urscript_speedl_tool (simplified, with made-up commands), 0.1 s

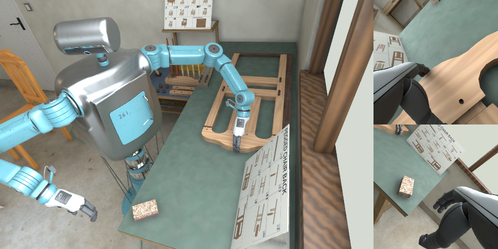R -457 730 418, 0 100 1, 97 0 -25, 64, tips 15 7 124, 21 86 125, 5 86 125. L 155 868 856, 7 97 21, 32 -23 92, 96, tips 15 27 114, 21 -119 116, 4 -120 117. Base. Camera 896, -8 65 75, 99 13 0

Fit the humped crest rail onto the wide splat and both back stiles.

right: speedl(in_tool([0.000, 0.000, 0.000, 0.00, 0.00, 0.00]), a=5)
right: rq_move(84)
right: set_thumb([0.000, 0.000, 0.000])
right: set_index([0.000, 0.000, 0.000])
right: set_middle([0.000, 0.000, 0.000])
left: speedl(in_tool([-0.003, 0.038, 0.009, 0.00, 0.00, 0.00]), a=5)
left: rq_move(0)
left: set_thumb([0.000, 0.000, 0.000])
left: set_index([0.000, 0.000, 0.000])
left: set_middle([0.011, -0.013, -0.005])
set_base([0.000, 0.000, 0.00])
